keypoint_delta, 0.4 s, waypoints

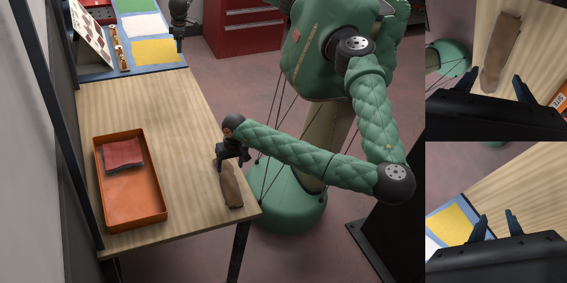R -106 949 1522, 0 100 0, 5 0 -100, 40. L 119 1059 899, 0 100 0, -95 0 -31, 75. Base. Camera 2011, 4 72 70, 100 -5 0

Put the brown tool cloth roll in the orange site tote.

R500500500500500500500500500 L506587502494499500505500496 B500500500
